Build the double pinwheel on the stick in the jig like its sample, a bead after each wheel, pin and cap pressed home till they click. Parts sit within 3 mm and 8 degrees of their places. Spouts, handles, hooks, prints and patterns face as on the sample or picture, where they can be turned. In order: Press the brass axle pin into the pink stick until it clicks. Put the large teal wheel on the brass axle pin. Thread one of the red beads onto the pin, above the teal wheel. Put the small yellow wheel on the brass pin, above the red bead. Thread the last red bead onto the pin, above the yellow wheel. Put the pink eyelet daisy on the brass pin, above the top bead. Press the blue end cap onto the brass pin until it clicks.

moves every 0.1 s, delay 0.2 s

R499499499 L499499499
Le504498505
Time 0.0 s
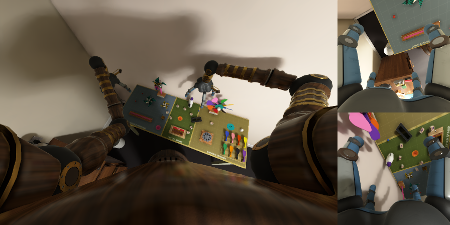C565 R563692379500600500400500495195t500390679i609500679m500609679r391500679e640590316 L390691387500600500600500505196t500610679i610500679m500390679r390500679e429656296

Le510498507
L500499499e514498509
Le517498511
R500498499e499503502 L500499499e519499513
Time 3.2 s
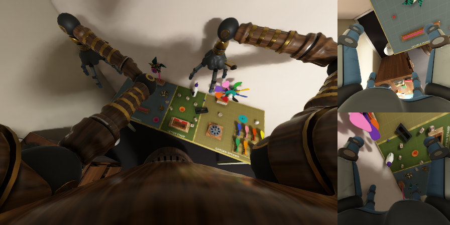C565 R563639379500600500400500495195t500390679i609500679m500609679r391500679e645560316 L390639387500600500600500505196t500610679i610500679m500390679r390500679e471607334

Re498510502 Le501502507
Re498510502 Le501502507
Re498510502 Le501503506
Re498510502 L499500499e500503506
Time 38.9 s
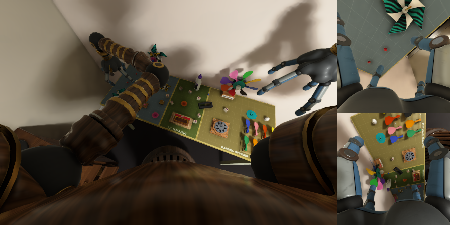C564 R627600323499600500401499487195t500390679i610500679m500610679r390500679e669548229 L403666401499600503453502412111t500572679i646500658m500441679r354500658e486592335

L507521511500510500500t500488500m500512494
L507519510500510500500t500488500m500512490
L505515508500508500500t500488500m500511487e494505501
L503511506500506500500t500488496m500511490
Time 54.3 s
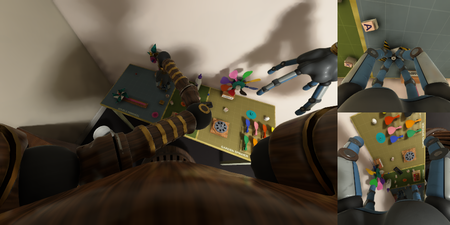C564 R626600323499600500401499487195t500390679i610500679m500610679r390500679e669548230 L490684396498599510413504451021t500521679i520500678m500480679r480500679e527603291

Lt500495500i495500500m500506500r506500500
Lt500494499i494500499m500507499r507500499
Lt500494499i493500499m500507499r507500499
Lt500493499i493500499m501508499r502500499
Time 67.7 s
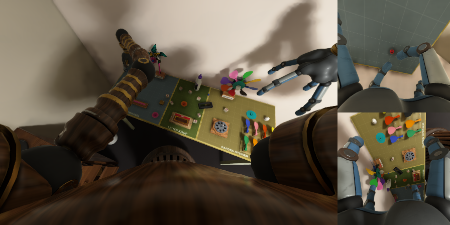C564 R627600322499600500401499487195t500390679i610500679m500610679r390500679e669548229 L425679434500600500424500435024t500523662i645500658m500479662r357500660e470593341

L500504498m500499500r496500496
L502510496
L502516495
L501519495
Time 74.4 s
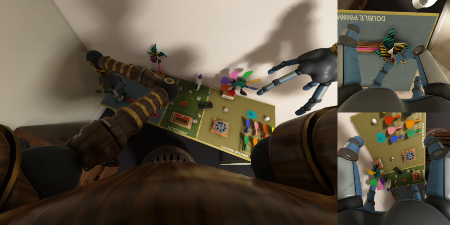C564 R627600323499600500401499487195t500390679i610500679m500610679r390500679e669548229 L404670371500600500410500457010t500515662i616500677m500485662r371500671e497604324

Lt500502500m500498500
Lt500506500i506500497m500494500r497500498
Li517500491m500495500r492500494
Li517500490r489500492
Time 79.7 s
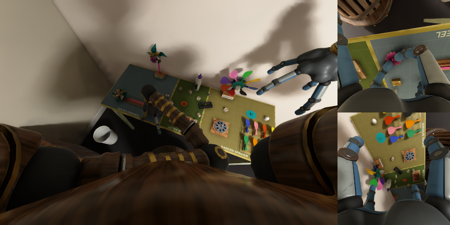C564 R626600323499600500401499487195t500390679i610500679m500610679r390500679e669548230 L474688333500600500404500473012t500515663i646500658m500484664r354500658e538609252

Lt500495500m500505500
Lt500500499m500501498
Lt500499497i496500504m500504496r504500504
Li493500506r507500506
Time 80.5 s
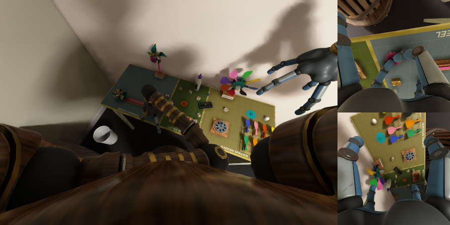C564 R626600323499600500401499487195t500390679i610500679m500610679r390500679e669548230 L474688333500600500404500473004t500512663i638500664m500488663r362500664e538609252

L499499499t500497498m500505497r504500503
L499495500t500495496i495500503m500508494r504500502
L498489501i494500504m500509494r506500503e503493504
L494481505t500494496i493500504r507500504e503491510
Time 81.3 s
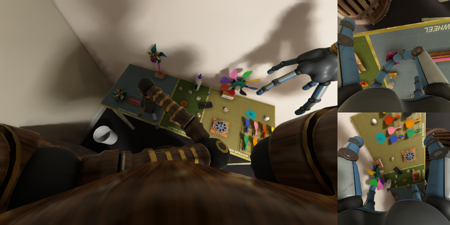C564 R626600323499600500401499487195t500390679i610500679m500610679r390500679e669548230 L470679336500600500404500473004t500511663i624500672m500488663r375500672e538606257

L456489522500497500500e482503550
L453492521500497500500i497500501r504500502e478504550
L453491520500497500500e476503548
L454488519501496500500e475500546
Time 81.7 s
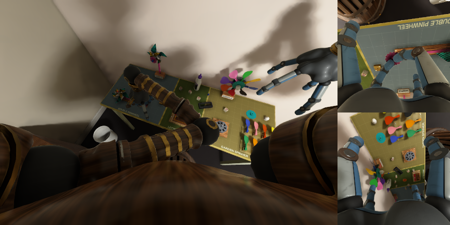C564 R626600323499600500401499487195t500390679i610500679m500610679r390500679e669548230 L453670346500600500405500470004t500511663i618500676m500488663r383500676e533606277

L454484519501496500500e475497544
L456481519501497500500e473494543
L456479518501497501500e472492540
L456481519500496501500e469492539
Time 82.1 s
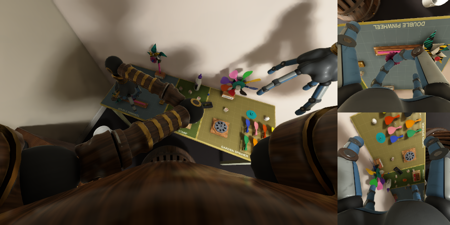C564 R627600323499600500401499487195t500390679i610500679m500610679r390500679e669548230 L431663356501600500407501464004t500511663i616500676m500488663r384500677e518605304

L457486520500496500500e471480540
L460496522501497500500e473475537
L466505522501498501500e474487527
L476508516501498501500e481498515
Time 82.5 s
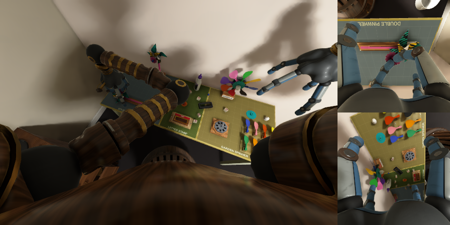C564 R627600323499600500401499487195t500390679i610500679m500610679r390500679e669548229 L414657364501600499408501460004t500511663i616500676m500488663r384500677e508600318

L486507510
L495504504
hold
hold
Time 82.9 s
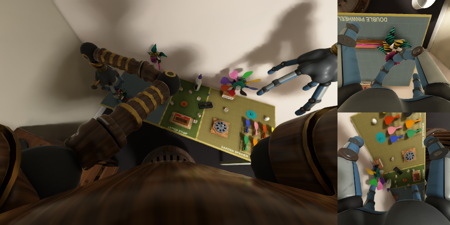C564 R627600323499600500401499487195t500390679i610500679m500610679r390500679e669548229 L405661371501600499409500458004t500511663i616500676m500488663r384500677e498596327

hold
L499500500
hold
hold
hold
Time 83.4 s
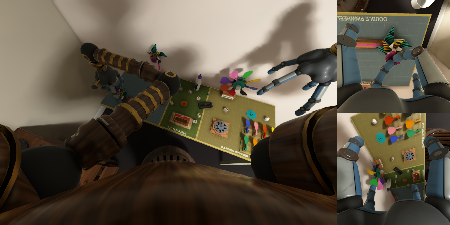C564 R627600323499600500401499487195t500390679i610500679m500610679r390500679e669548229 L405661371500600500409500458004t500511663i616500676m500488663r384500677e498597327

L499503498502500500500
L499506498503500501500
L499505498
L499504499
L499503499
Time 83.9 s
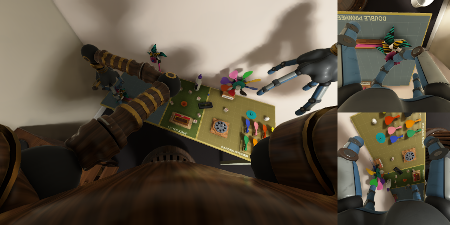C564 R627600323499600500401499487195t500390679i610500679m500610679r390500679e669548229 L405662371499600502409500458004t500511663i616500676m500488663r384500677e499598326

L499503499
hold
hold
hold
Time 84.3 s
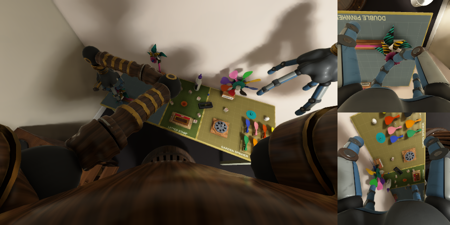C564 R627600323499600500401499487195t500390679i610500679m500610679r390500679e669548229 L405664371499600503409500458004t500511663i616500676m500488663r384500677e499599325

L499503499
L499507499
L499507499
L500505499t500494496i499500500m500508495
L500503499t500498498i499500500m500503498
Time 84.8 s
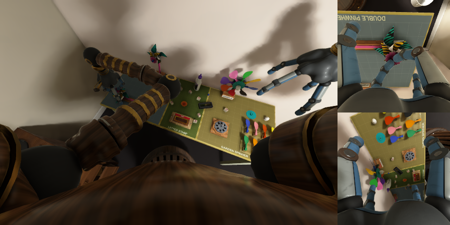C564 R627600323499600500401499487195t500390679i610500679m500610679r390500679e669548229 L405666371499600503409500458004t500511663i616500676m500488663r384500677e499600325

Lt500501500i501500500m500499500
Lt500502500i501500500
Lt500503500m500497500
Lt500505500i509500495m500495500r490500495
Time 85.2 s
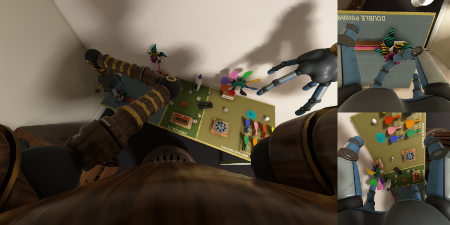C564 R627600323499600500401499487195t500390679i610500679m500610679r390500679e669548229 L405667371499600503409500458004t500512663i616500676m500488663r384500677e499601324

Lt500506500i519500489m500494500r483500491
Li520500488r480500488
Li517500489m500497500r484500489
Li512500491r488500490
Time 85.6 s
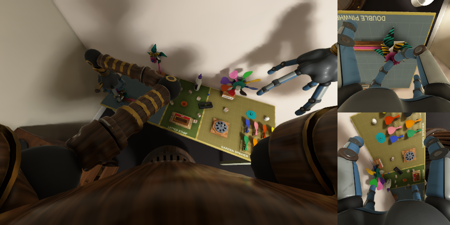C564 R627600323499600500401499487195t500390679i610500679m500610679r390500679e669548229 L405667371499600503409500458014t500517663i625500672m500483663r375500673e499601324

Lr491500493
Li504500496
Li502500498
Lr499500499
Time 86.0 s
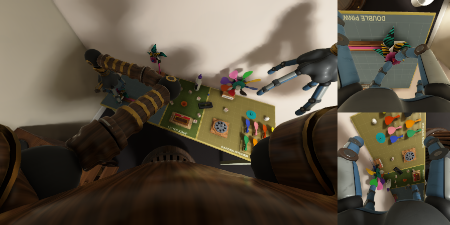C564 R627600323499600500401499487195t500390679i610500679m500610679r390500679e669548229 L405667371499600503409500458019t500519663i643500660m500481663r357500660e499601324

hold
Li501500500
hold
L499499500
L499496500
L499493499
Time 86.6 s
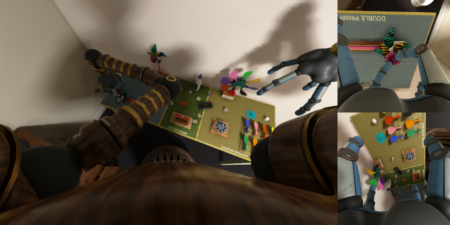C564 R627600323499600500401499487195t500390679i610500679m500610679r390500679e669548229 L405667371499600503409500458019t500519663i646500657m500481663r354500657e499601324

L499491499
L499492499e502493502
L499495499
hold
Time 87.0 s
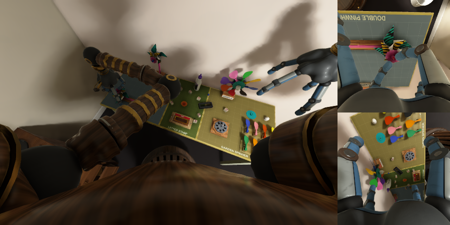C564 R627600323499600500401499487195t500390679i610500679m500610679r390500679e669548229 L405664371499600503409500458019t500519663i646500658m500481663r354500657e499599325

hold
hold
Lt500511508i495500504m500489508r505500504
Lt500536518i484500512m500462518r516500512
Lt500566518i473500517m500437518r528500518
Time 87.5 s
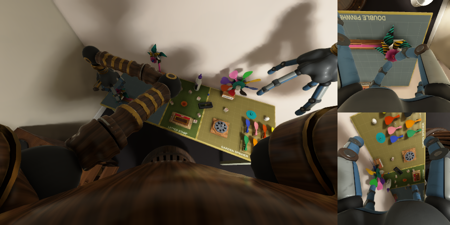C564 R627600323499600500401499487195t500390679i610500679m500610679r390500679e669548229 L405663371499600503409500458020t500520664i646500658m500480664r354500658e499598325

Lt500567508i471500516m500426506r530500516
Lt500549498i479500510m500447498r521500510
Lt500526495m500471495
hold
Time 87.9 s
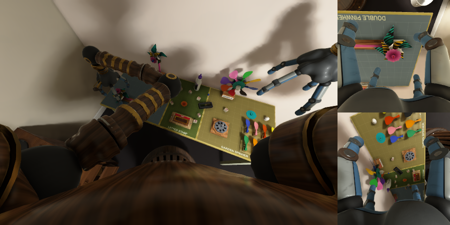C564 R627600323499600500401499487195t500390679i610500679m500610679r390500679e669548229 L405663371499600503409500458165t500592683i616500676m500408683r384500676e499598325

hold
L506497498500499500500
L514496496
L527496492500498500500
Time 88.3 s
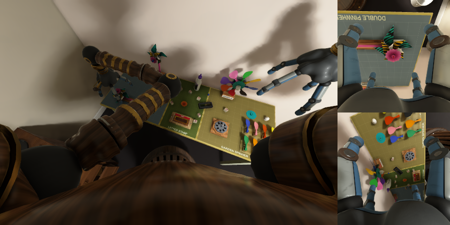C564 R627600323499600500401499487195t500390679i610500679m500610679r390500679e669548229 L405663371499600503409500458196t500610679i610500679m500391679r390500679e499598325

L539497488499496501500e533497474
L546498485498495501500e537495469
L549498484498495500500e537495465
L549498484498495500500e535494463
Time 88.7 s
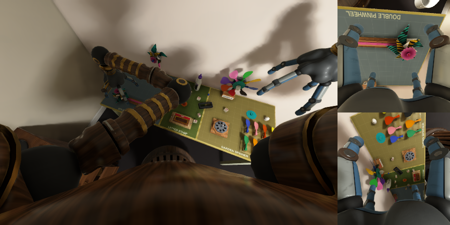C564 R627600323499600500401499487195t500390679i610500679m500610679r390500679e669548229 L422662366498600501412499452196t500610679i610500679m500390679r390500679e513597314

L549498485498495500500e533493462
L550498485498495500500e530493461
L550498485498495500500e528492460
L550498486498495500500e525491461
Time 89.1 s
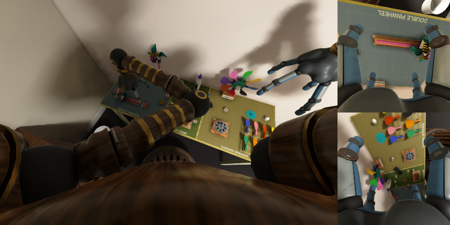C564 R627600323499600500401499487195t500390679i610500679m500610679r390500679e669548230 L441661360497600500416497446196t500610679i610500679m500390679r390500679e525595301

L550499487498495500500e522492461
L551500489498495500500e519491463
L551500490498495500500e517490464
L551500491498495500500e514494465
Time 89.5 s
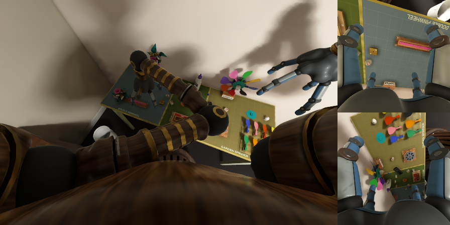C564 R626600323499600500401499487195t500390679i610500679m500610679r390500679e669548230 L464661355495600497421494439196t500610679i610500679m500390679r390500679e536592283

L552501493499495500500e509501468
L551502495499495500500e506504472
L551502497498495500500e504505477
L552503498498495500500e504500482
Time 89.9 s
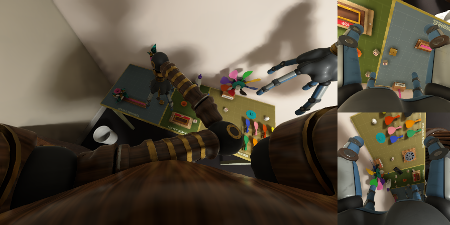C564 R626600323499600500401499487195t500390679i610500679m500610679r390500679e668548230 L491661351494600494427492432196t500610679i610500679m500390679r390500679e543590264

L552504499499495500500e502503485
L552504501499495500500
L551505502499495500500
L551505504499495500500
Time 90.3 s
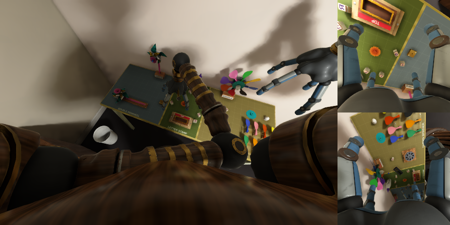C564 R626600323499600500401499487195t500390679i610500679m500610679r390500679e668548230 L512663351493599491432489427196t500610679i610500679m500390679r390500679e544591257

L551505505499495500500
L551505505499495500500
L551505504500495500500
L550504504500495500500
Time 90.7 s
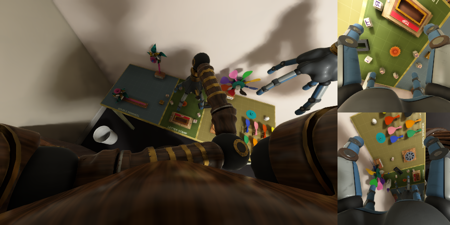C564 R626600323499600500401499487195t500390679i610500679m500610679r390500679e668548230 L535666353492599488439486422196t500610679i610500679m500390679r390500679e544590257

L548504505499495500500
L539505504499496499500
L529507503500496499500
L523509502500497499500e497498514
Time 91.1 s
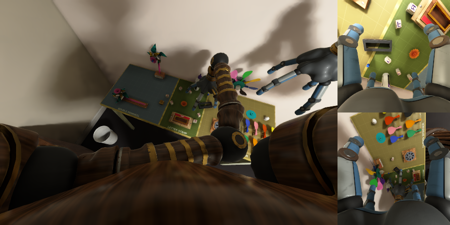C564 R626600323499600500401499487195t500390679i610500679m500610679r390500679e668548230 L559668355490599486446483417196t500610679i610500679m500390679r390500679e543589263

L519511502500498499500e497498514
L514511501
L509510500500499499500
L505505500
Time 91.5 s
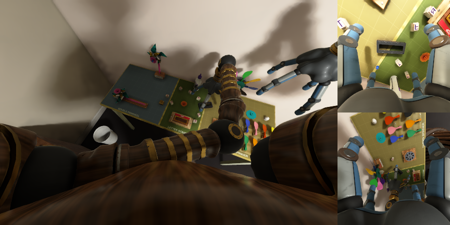C564 R626600323499600500401499487195t500390679i610500679m500610679r390500679e668548230 L568673356490598485449482416196t500610679i610500679m500390679r390500679e542588268

hold
L499499499
hold
hold
